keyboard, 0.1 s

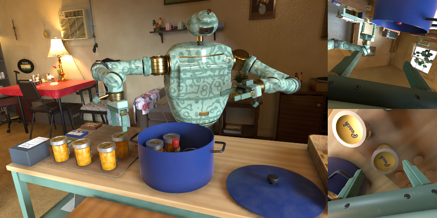R -213 345 942, -1 100 -1, -61 0 80, 86. L 270 237 962, -95 16 -27, 27 -1 -96, 96. Base. Camera 1282, -1 28 96, 100 5 0

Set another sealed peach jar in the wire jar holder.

-
